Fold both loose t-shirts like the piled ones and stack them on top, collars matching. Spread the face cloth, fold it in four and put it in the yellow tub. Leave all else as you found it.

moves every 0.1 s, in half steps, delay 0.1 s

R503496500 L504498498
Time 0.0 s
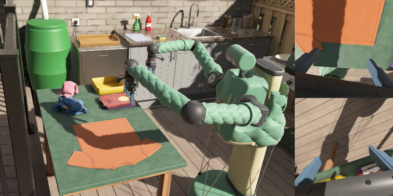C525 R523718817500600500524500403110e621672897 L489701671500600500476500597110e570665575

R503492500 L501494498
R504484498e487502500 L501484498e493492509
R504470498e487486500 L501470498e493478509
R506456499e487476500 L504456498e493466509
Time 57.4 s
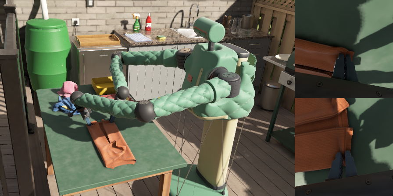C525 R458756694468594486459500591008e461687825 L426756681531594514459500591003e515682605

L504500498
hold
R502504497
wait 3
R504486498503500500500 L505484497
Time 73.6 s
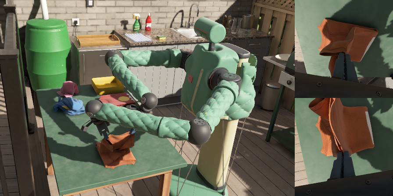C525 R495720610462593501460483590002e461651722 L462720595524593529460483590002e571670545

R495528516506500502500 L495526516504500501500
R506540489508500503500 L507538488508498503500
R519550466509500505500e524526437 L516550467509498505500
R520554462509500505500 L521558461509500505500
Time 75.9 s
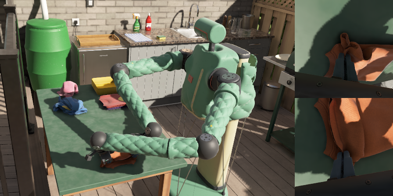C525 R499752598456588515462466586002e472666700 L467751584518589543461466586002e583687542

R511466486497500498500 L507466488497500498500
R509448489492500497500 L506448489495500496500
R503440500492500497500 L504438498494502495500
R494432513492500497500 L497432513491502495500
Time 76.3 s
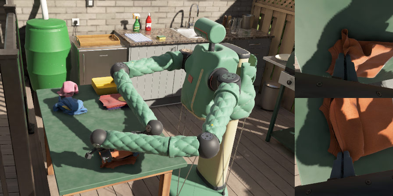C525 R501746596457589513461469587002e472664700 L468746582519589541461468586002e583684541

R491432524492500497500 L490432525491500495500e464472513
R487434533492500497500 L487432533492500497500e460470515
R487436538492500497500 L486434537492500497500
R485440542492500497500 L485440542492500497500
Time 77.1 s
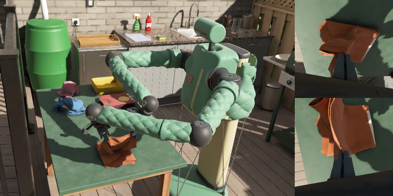C525 R495721608462592503460481589002e462652719 L463721593524592531460480589002e573671545

R479452555492500497500 L478450557490500497500
R477458558491500495500 L478458557490500497500
R476464560491500495500e479494572 L477464558492500497500e443480534
R476474560492500497500 L476474560492500497500
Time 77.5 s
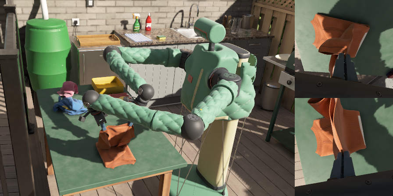C525 R491712618464593497459487590002e457648733 L458712604526593525459487590002e564666550

R477482561494500498500 L476480563492500497500
R476490563494500498500 L475488564492500497500
R473492566492500497500 L473492566494500498500
R472494567492500497500 L474494569494500498500
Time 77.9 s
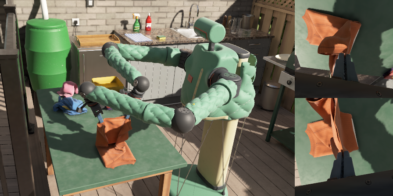C525 R485709631466594493459492591002e453647749 L453708616529594520459493591002e554663556

R473494570494500498500 L473494570494500498500
R475494567494500498500 L474494569494500498500
R475496564495500496500e496512579 L476496563494500498500e445496551
R476506560497502498500 L478506559496500499500e450500550
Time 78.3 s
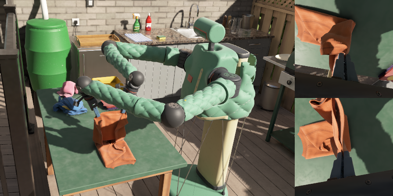C525 R479708644468594488459497591002e450649767 L446708630531594517459497591002e544662565

R480516551 L479514552497500500500
R492524527 L490522528502500501500
R505520494503500502500 L505522494506500502500
R521518461509500505500 L521520458508500503500
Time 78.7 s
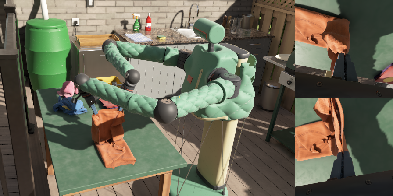C525 R475711654469594487459500591002e450652779 L442711640531594515459499591002e537662571

R531514435511500506500e500500406 L531512435509500505500
R536512426511500506500e505498394 L535510423509500505500
R536510426509500505500e509500395 L534510428509500505500
R533514432510500503500 L531514435510500503500
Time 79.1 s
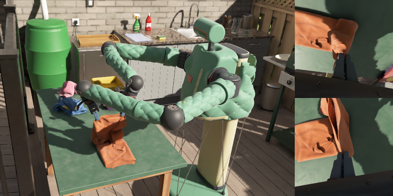C525 R479715643466594493460492591002e451651763 L447715629528594521459492591002e546665562

R527516440510500503500 L527516440512500504500
R526520444511500506500 L527522443512500504500
R526522444511500506500 L526522444511500506500
R526524444511498506500 L525524446511500506500
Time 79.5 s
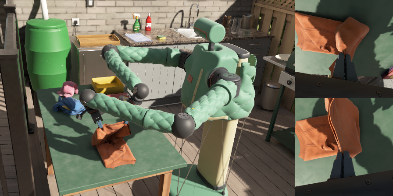C525 R485719630463593501460483590002e454651743 L453719615525593528460484590002e557670554

R527528447511498506500 L525526446512500504500
R524530450509500505500 L525530449510500503500
R524534450509500505500 L523534452509500505500
R523536452509500505500 L523536452509500505500e532526485
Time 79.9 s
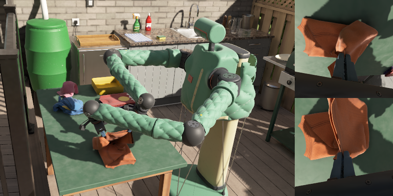C525 R491725618459591508460475588002e459653726 L458725604522591536460475588002e568676548

R524540453508500503500 L523542455509500505500
R522544456508500503500 L522544456509500505500
R521546461509500505500 L519546459508500503500
R519548464509500505500 L517548462509500505500
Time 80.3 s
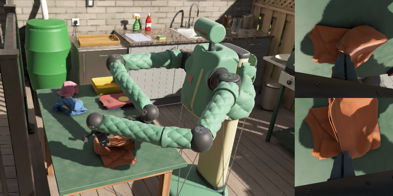C525 R495734608457589513461468587002e465658712 L463734594519589541461468587002e576680544

R516550467509500505500 L517552465509500505500
R514550473509500505500 L517550472509500505500
R513546477508498503500 L512546479508500503500
R510536485505498504500 L510536485508500503500
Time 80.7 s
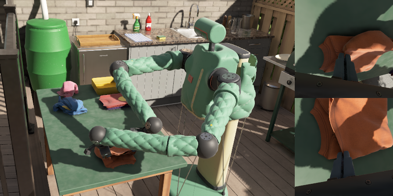C525 R499745601454587520462461584002e472663700 L466745586517587547462461584002e582686542

R506526492503500502500 L507526491
R505512497 L502510497
R503502500
hold
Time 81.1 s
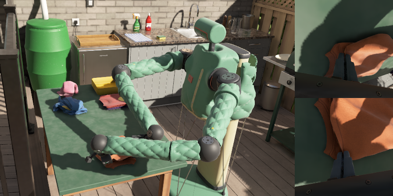C525 R500751598453585522463458583002e475667696 L468751583516585550463458583002e585690542

hold
hold
R499480507497500500500 L501480506498500499500
R494460513494500498500 L498460512494500498500e478482505
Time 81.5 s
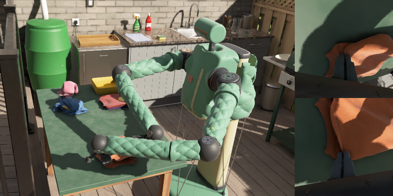C525 R500751598453585522463458583002e475667696 L468751583516585550463458583002e585690542

R491440521489500494500 L494440521490500497500
R490434528487500494500 L490432528487500494500
R487432536488500496500 L488430534487500494500
R485432539491500495500 L486432537490500497500
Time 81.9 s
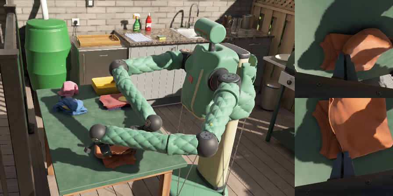C525 R498740602456588515461466586002e470662703 L466740587518588543461466586002e582684542

R484432543491500495500e472470554 L484432543491500495500
R484434546491500495500 L483436548491500495500
R482440552491500495500 L482438552491500495500
R479444555491500495500 L479444555491500495500e445472528
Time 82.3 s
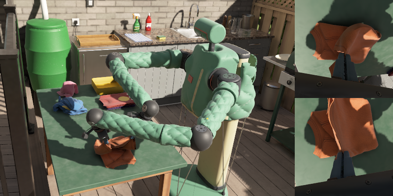C525 R495727610459591509460473588002e464654716 L462727596521590537461473588002e575677544

R477452558490500497500 L480452558491500495500
R480462558490500497500 L478460559488500496500
R477468561489500494500 L477466561488500496500
R476470563488500493500 L475468564487500494500
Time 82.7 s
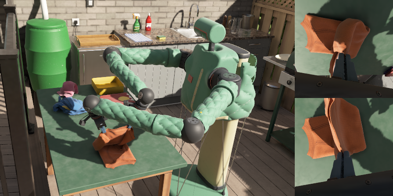C525 R490718622461592502459481589002e458650731 L457718607524592531460481590002e565671549

R474472569487502494500 L474474569487500494500
R474476571487502494500 L473476573487500494500
R473480573487500494500 L473478573487500494500
R471482572487500494500e485514606 L471480572487500494500e430480559
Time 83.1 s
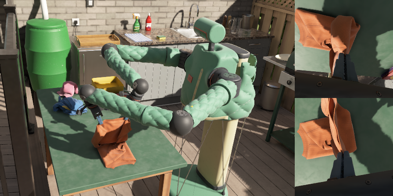C525 R484713636465594494459491591002e452650751 L451713621528593522459491591002e554667556

R471488572487500494500e490516607 L473488570487500494500
R471492572488500493500e493522609 L471492572485500496500
R474502571488500493500e499526601 L474500571487500494500
R473508570488500496500 L473506573488500496500e433482572
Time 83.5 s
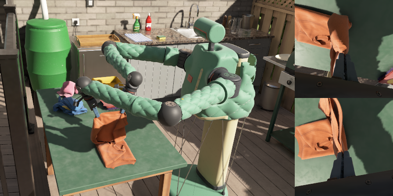C525 R477711650469594485459501591002e450652772 L445711635531594513459501591002e541662567

R474514569488500496500 L473514570488500496500e436470574
R473516570489500494500 L473514570488500496500e440480575
R474520569489500494500 L475520567488500496500e443502575
R476526565488500496500 L476526565490500497500e441516578
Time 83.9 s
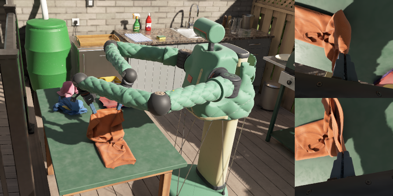C525 R471715664473594477459510591002e451657794 L439715650535593506459510591002e530656580

R476528563488500496500 L476528563490500497500
R478528559488500496500 L477528561490500497500
R478534557491500495500 L481534556488500496500
R477538555491500495500 L480538558488500496500
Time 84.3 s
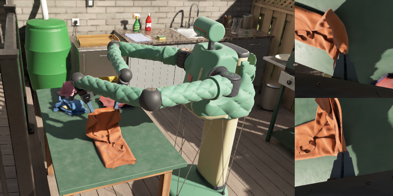C525 R466721677476592470460519590002e455663814 L433721662538592499459518590002e520658593

R479546555491500495500 L479546555490500497500
R482550552490500497500 L480550551490500497500
R483552548488500496500 L483554548491500495500
R484556543488500496500 L485556544491500495500
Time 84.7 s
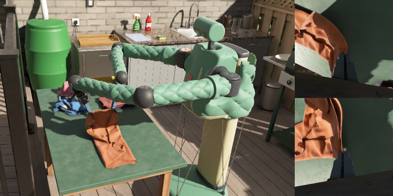C525 R461731688479591464460526588002e462670831 L428731674541591492460526588002e512662607

R487558536492500497500e525528545 L489558537491500498500
R491560531494500498500 L491558531493500499500e477542571
R493558525496500499500 L493558525496500499500e482538565
R497552520496500499500 L495550519496500499500
